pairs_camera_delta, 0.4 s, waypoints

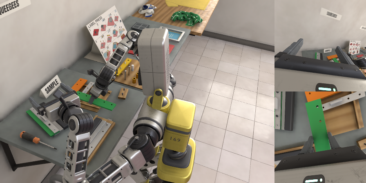R -230 38 1372, -42 58 70, 40 -57 72, 49. L -316 7 919, -69 -44 58, 73 -42 54, 110. Base. Camera 1861, 5 -77 -63

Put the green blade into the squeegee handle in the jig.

R: position x=+6 y=+25 z=-27 rotation rx=+1.3 ry=-22.3 rz=-18.4 grip=-13 | L: position x=+0 y=+0 z=+0 | base forward=+0 left=+0 turn_left=+0.0
